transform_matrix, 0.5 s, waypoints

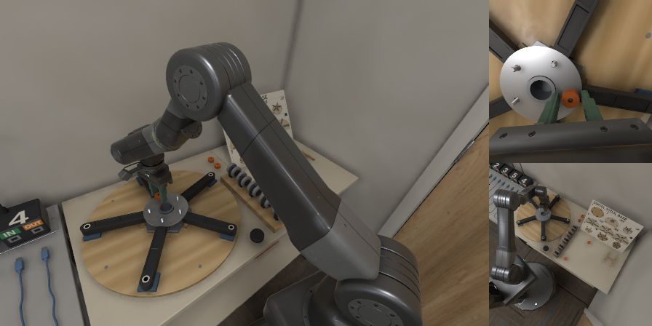R 609 299 62, 0 1 -100, 87 50 0, 37. Base. Camera 14 311 641, 69 -39 -61, -43 -90 9
matrix: -0.498 0.867 0.000 0.609 0.867 0.498 0.006 0.299 0.006 0.003 -1.000 0.062; gripper: 0.037
base: 0.000 0.000 0.000

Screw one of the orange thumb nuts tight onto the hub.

matrix: -0.731 0.683 -0.005 0.609 0.683 0.731 0.003 0.299 0.005 -0.001 -1.000 0.063; gripper: 0.015
